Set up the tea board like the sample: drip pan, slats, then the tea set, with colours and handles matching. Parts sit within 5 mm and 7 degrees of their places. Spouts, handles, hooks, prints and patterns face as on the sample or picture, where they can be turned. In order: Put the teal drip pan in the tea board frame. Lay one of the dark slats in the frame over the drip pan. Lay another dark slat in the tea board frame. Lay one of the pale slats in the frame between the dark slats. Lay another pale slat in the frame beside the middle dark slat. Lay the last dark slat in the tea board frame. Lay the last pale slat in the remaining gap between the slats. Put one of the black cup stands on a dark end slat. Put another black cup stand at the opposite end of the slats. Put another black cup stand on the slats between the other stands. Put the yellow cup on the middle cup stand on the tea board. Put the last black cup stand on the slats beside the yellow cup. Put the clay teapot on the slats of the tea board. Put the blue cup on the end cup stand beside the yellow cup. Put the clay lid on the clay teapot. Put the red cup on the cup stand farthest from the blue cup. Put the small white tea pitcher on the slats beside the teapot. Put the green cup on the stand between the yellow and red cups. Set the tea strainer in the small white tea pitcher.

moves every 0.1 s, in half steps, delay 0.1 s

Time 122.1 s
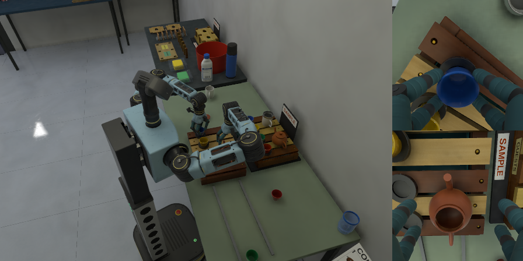C544 R532767503500600500598500521096t519444631i519556631m481556631r481444631e543698429 L494782542500600500565500576034t519525631i519475631m481475631r481526631e435722590

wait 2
L500500497i500503499m500503499r500496499
L500502497t500499500i500501500m500501500r500499500
Lt500501500i500499500m500499500r500501500
L499502499t500504500i500497500m500497500r500504500
Lt500506500i500495500m500495500r500506500
L499498499t500510500i500489500m500489500r500511500
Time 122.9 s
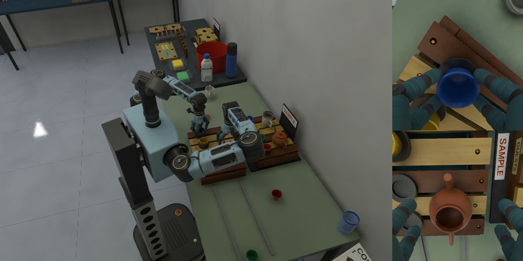C544 R532767503500600500598500521096t519444631i519556631m481556631r481444631e543698429 L494783542500600500565500576038t519527631i519473631m481473631r481528631e435723590

L499488499t500507500i500491500m500492500r500507500
L499476499i500494500
L499460499e503478500
L499450499
L497452497
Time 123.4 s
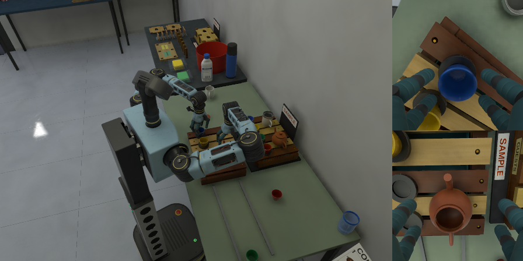C544 R532767503500600500598500521096t519444631i519556631m481556631r481444631e543698429 L494778542500600500565500576054t519535631i519465631m481465631r481535631e434721590

L497462497
L499478499
hold
hold
hold
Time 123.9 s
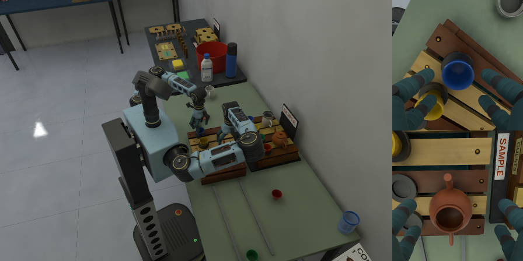C544 R532767503500600500598500521096t519444631i519556631m481556631r481444631e543698429 L494772542500600500565500576055t519535631i519465631m481465631r481535631e434718590

B500501499
B501505490
B502512473
B504521456
B505527445
B505529439
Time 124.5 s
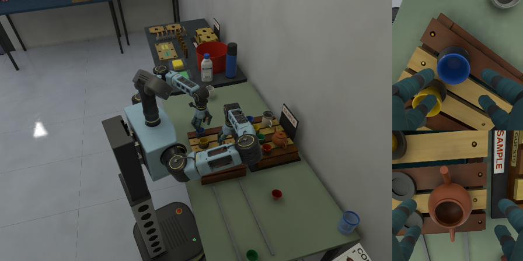C544 R533767500500600501599500514096t519444631i519556631m481556631r481444631e539698425 L498772541500600500570500571055t519535631i519465631m481465631r481535631e442718594

B505528441
B505524449
B504517464
B502508482
hold
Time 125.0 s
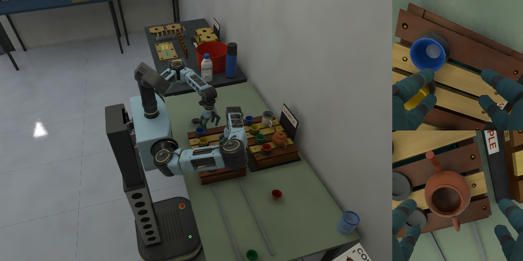C544 R535767494500600500600500494096t519444631i519556631m481556631r481444631e525698418 L508773541500600500583500556055t519535631i519465631m481465631r481535631e464718603

R497498494
hold
hold
hold
hold
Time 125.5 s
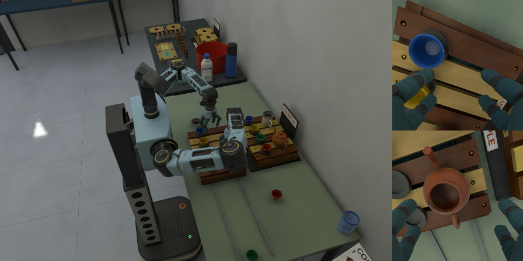C544 R535767493500600500600500493096t519444631i519556631m481556631r481444631e525698418 L509772540500600500583500555055t519535631i519465631m481465631r481535631e465718603

hold
L497498497
hold
hold
R508502490t499502500i500498500m500498500r500502500 L497502511t500498500i500502500m500502500r500498500
R516506480t499512500i500488500m500489500r500512500 L497506527t500491500i500508500m500508500r500492500
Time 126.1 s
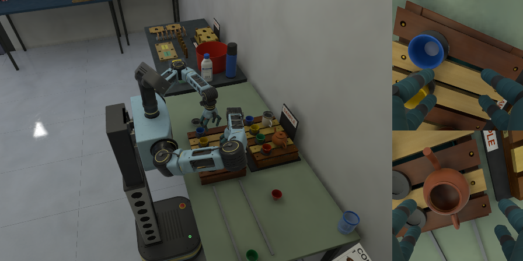C544 R535767493500600500600500493096t519444631i519556631m481556631r481444631e525698418 L509772541500600500583500555055t519535631i519465631m481465631r481535631e465718603

R536512459m500489500 L495514554t500496500i500506500m500506500r500494500
R551516443t500512500i500488500m500489500r500512500 L495522578t500496500m500504500r500496500
R567522425t500512500i500488500m500489500r500512500 L494528600t500495500i500505500m500505500r500495500
R577526416t500505500i500489500m500489500r500510500 L492530613i500506500m500505500r500495500
R583528410t500505500i500495500m500496500r500505500e489520453 L492532621m500505500
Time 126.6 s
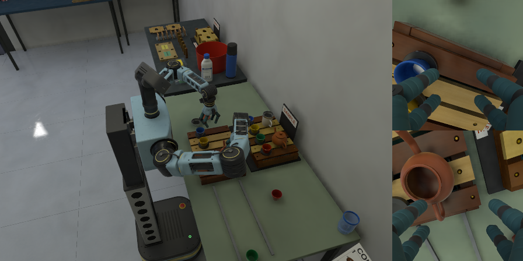C544 R543769485500600501600500493069t518458631i519543631m481544631r481457631e524701411 L508776553500600500583500555042t519529631i519471631m481471631r481529631e455719608

R585528409t500503500i500496500m500496500r500504500e489518458 L492534624i500503499
R583528408i500497500m500498500r500503500e490518466 L492538621t500496499i500507498m500506499r500494499
R583528408t500504499i500493499m500493499r500507499 L490542620t500498499i500504499m500503499r500497499
R583530408t500502500i500497500m500498500r500503500 L492548610t500496500i500506499m500506499r500494499
R585530409t500501500i500501500m500499500r500499500 L494550595t500501501i500498501m500498501r500501501
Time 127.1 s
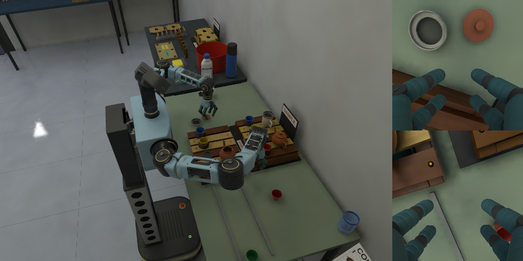C544 R562776466500600501600500493054t518464631i519535631m481537631r481465631e522705401 L507784579500600499583501555028t519523630i519479630m481478631r481523630e438720612

R583534410t500499500i500502500r500498500 L495546569m500498501
R582538412i500502500 L495536545i500496501
R573544420499500499500e509528510 L497520524
R561548431e509522516 Lr500501500
R546542450e508520517
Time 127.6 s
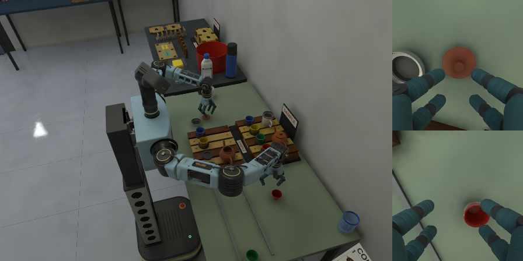C544 R580784447499600501600501493054t518465631i519535631m481535631r481465631e522711399 L506793594500600500583500555030t519523631i519477631m481477631r481523631e433721612

R530532467
R515518484
hold
hold
hold
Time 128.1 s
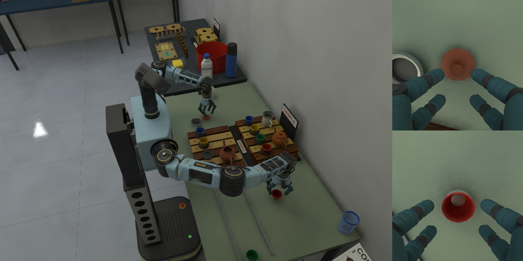C544 R587790440500600500600500493054t518465631i519535631m481535631r481465631e523715402 L506793594500600500583500555031t519523631i519477631m481477631r481524631e433722612

L499508496t500499500i500501500m500501500r500498500
L502520493t500496499i500506499m500507499r500493499e511496501
L502534493t500499500i500501500m500501500r500499500
L502540493i500501500r500499500
L500538494
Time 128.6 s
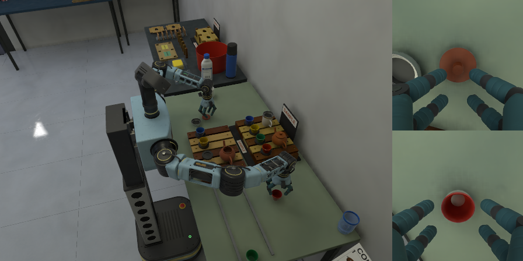C544 R587790440500600500600500493054t518465631i519535631m481535631r481465631e523714402 L507797593500600500583500555026t519521631i519479631m481480631r481521631e434722612

L500528497r500501500
L497516500
L497506500
hold
hold
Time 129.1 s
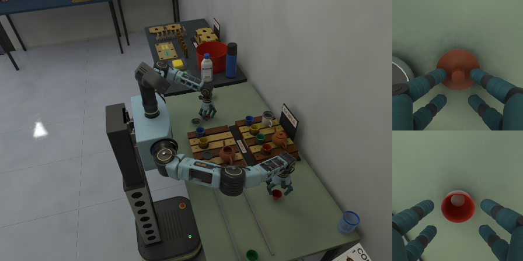C544 R587790440500600500600500493054t518465631i519535631m481535631r481465631e523714402 L507802593500600500583500555027t519522631i519479631m481478631r481522631e436723612

L499500499t500495500i500505500m500505500r500495500
hold
Lt500495500m500505500r500495500
L499500499t500495500i500505500m500505500r500495500
Lt500495500i500505500m500505500r500495500
Lt500495500i500499500m500505500r500495500
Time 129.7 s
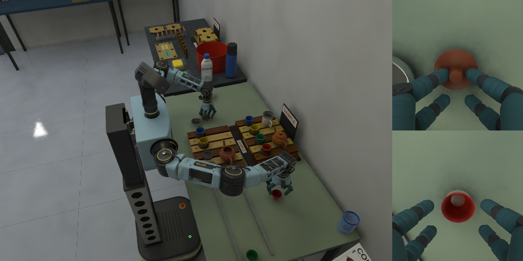C544 R587790440500600500600500493054t518465631i519535631m481535631r481465631e523714402 L507802593500600500583500555018t519517631i519483631m481483631r481517631e436723612

Lt500495500i500499500m500505500r500495500
L499498499t500497499i500505499m500504499r500497499
L499486493t499496498i500512496m500507497r500493497
L501470486i500514495m500507496r500493496
L504440472t500493498i500513496m500508497r500492497
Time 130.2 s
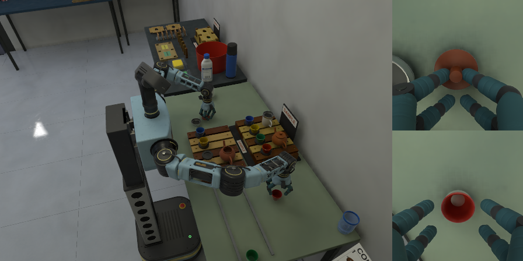C544 R587790440500600500600500493054t518465631i519535631m481535631r481465631e523714402 L507801593500600500583500555012t519512631i519485631m481490630r481510630e436723612

L509416459t500493497m500505498
L511394447i500511497
L514384438i500511496
L516386429
L518394416
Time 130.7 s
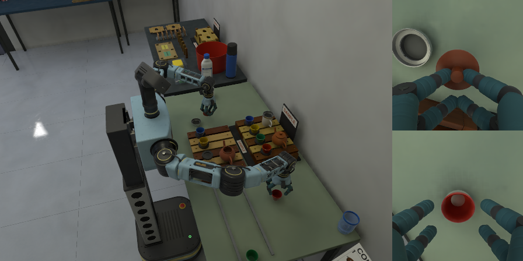C544 R587790440500600500600500493054t518465631i519535631m481535631r481465631e523714402 L509784584500600500583499555010t519513631i519486631m481494629r481506629e438720612

L523410401
Re501500504 L526428387e590478477
L530454375
L531474368
L532488366
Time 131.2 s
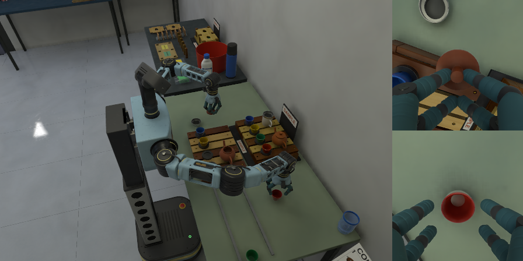C544 R587790440500600500600500493054t518465631i519535631m481535631r481465631e523714402 L515766563500600501583500555010t519512631i519486631m481494629r481506629e453716609

L532494363
L532498363
L532500363
L532500363
L532500363
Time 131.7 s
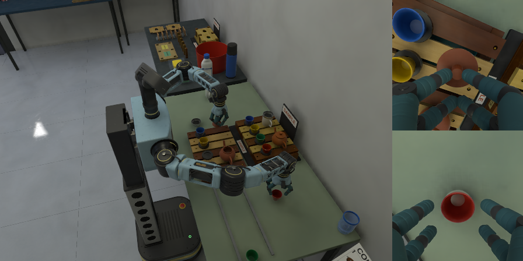C544 R587790440500600500600500493054t518465631i519535631m481535631r481465631e523714402 L522764534500600501583500555010t518512631i519486631m481494629r481506629e476715595

L530500364e578492396
L532502366
L530506373
L527512384t500494498i499512495
L520518412
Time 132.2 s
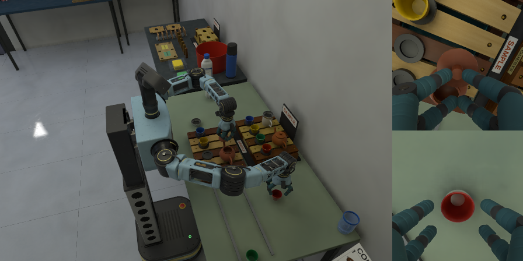C544 R587790440500600500600500493054t518465631i519535631m481535631r481465631e523714402 L529765506499600501583500555010t518512631i519486631m481494629r481506629e493713573

L514520441
L507514469
Li499512495
Li499512495
L499500501i499512495
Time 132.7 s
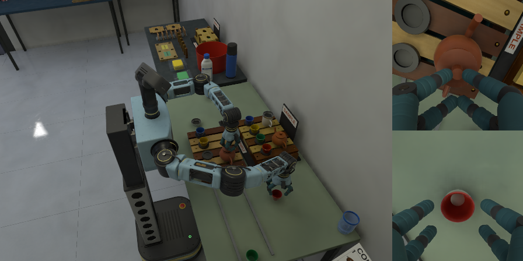C544 R587790440500600500600500493054t518465631i519535631m481535631r481465631e523714402 L532768493500600500583500555010t518513631i519487631m481494629r481506629e498715561

Li498512495
Li498511495
Li498511495
Li498511495
L497500506i498511496
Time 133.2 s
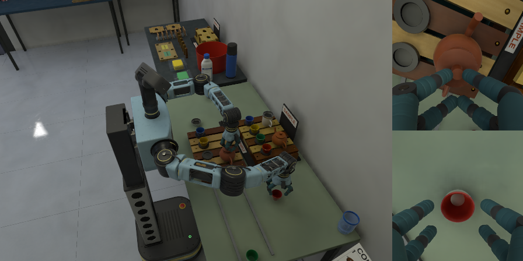C544 R587790440500600500600500493054t518465631i519535631m481535631r481465631e523714402 L533768492500600500583500555010t518513631i519487631m481494629r481506629e498715561

Li498511496
Li498511496
Li498511496
Li498511495
Li498511495
